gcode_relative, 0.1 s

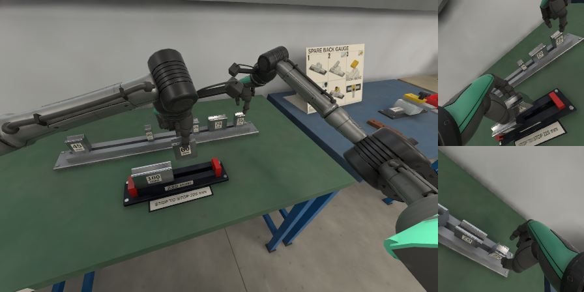R 665 -315 119, 1 0 -100, 100 0 1, 29, tips 15 16 124, 15 77 126, 7 43 74, -10 40 66, -22 39 59. L 493 -67 154, 2 0 -100, -100 1 -2, 24, tips 15 -26 124, 23 -65 126, 6 -65 125, -10 -43 56, -22 -42 51. Base. Camera 146 -29 444, 69 -27 -67, -33 -94 5

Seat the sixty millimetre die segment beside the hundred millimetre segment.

T2 G91 G1 X-1.7 Y0.1 Z-9.8 A0.0 B0.0 C0.0 S9.3
